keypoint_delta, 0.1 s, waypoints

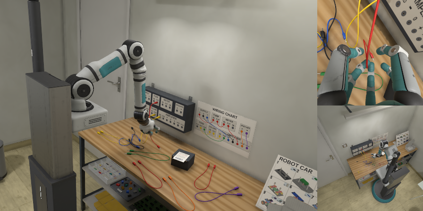R 13 786 1624, 29 74 61, 76 21 -62, 40, tips 0 -38 147, 37 -12 147, 22 31 147, -2 7 145, -5 -5 145. Base. Camera 1688, 3 34 94, 100 -9 0

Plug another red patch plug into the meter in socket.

R475464494501502497495500503t500501500i499500500m500499500r499496499l501503499 B500499500
